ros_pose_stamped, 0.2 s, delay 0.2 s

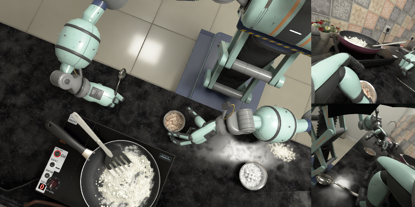R 438 -452 45, -12 11 -99, 3 99 11, 10, tips 17 29 106, 17 65 108, 6 44 74, -10 41 66. L 440 -187 81, -16 -77 -62, -98 21 0, 94, tips 15 8 124, 23 -99 126, 6 -102 125, -10 -40 66. Camera 569 -227 1111, -15 -6 -99, -38 92 0
right_pose: {position: {x: 0.4377, y: -0.4521, z: 0.0450}, orientation: {x: -0.013, y: -0.996, z: -0.054, w: 0.063}}
right_gripper: {position: 0.0101}
right_thumb: {thumb_x: 0.0172, thumb_y: 0.0290, thumb_z: 0.1064}
right_index: {index_x: 0.0175, index_y: 0.0647, index_z: 0.1081}
right_middle: {middle_x: 0.0063, middle_y: 0.0435, middle_z: 0.0744}
right_ring: {ring_x: -0.0101, ring_y: 0.0406, ring_z: 0.0663}
left_pose: {position: {x: 0.4397, y: -0.1873, z: 0.0812}, orientation: {x: 0.566, y: -0.698, z: 0.276, w: 0.341}}
left_gripper: {position: 0.0939}
left_thumb: {thumb_x: 0.0150, thumb_y: 0.0082, thumb_z: 0.1242}
left_index: {index_x: 0.0233, index_y: -0.0991, index_z: 0.1264}
left_middle: {middle_x: 0.0058, middle_y: -0.1024, middle_z: 0.1253}
left_ring: {ring_x: -0.0097, ring_y: -0.0401, ring_z: 0.0664}

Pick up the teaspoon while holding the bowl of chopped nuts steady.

right_pose: {position: {x: 0.4194, y: -0.4523, z: 0.0198}, orientation: {x: 0.026, y: -0.984, z: -0.052, w: 0.169}}
right_gripper: {position: 0.0103}
right_thumb: {thumb_x: 0.0170, thumb_y: 0.0286, thumb_z: 0.1065}
right_index: {index_x: 0.0172, index_y: 0.0648, index_z: 0.1081}
right_middle: {middle_x: 0.0063, middle_y: 0.0435, middle_z: 0.0745}
right_ring: {ring_x: -0.0101, ring_y: 0.0406, ring_z: 0.0664}
left_pose: {position: {x: 0.4386, y: -0.1965, z: 0.0474}, orientation: {x: 0.569, y: -0.698, z: 0.272, w: 0.340}}
left_gripper: {position: 0.0935}
left_thumb: {thumb_x: 0.0151, thumb_y: 0.0082, thumb_z: 0.1245}
left_index: {index_x: 0.0242, index_y: -0.1021, index_z: 0.1252}
left_middle: {middle_x: 0.0059, middle_y: -0.1024, middle_z: 0.1253}
left_ring: {ring_x: -0.0097, ring_y: -0.0395, ring_z: 0.0662}
